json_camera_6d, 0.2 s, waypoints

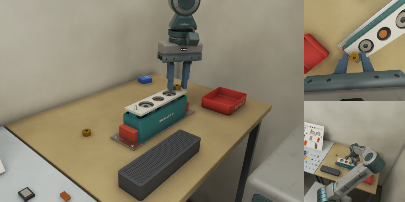R 72 -47 708, -3 91 42, -96 10 -28, 31. Camera 1138, 2 -91 -41
{"arm": {"position": [0.072, -0.047, 0.708], "rotation": [0.294, 0.405, -0.866, -0.955, 0.097, -0.279], "gripper": 0.031}}

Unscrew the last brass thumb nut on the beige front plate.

{"arm": {"position": [0.072, -0.047, 0.708], "rotation": [-0.085, 0.408, -0.909, -0.996, -0.065, 0.064], "gripper": 0.031}}
